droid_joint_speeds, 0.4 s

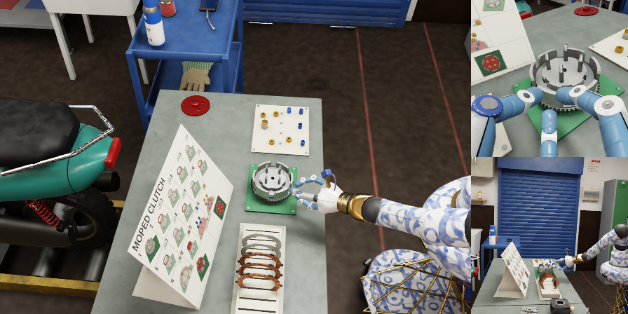R joints -50 62 -54 132 -146 32 -14, 550 -158 106, 66 -65 -37, -72 -42 -55, 18, tips 0 -16 147, 14 8 146, -16 9 146. Torso joints 506. Base. Camera 835 616 1212, -9 -64 -76, -99 15 -1

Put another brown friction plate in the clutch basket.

[-0.29, -0.26, -0.22, -0.31, 0.46, -0.91, -0.09, 0.87, 0.000, 0.000, 0.000, 0.000, 0.000, 0.000, 0.000, 0.000, 0.000, 0.000, 0.000, 0.000, 0.000]
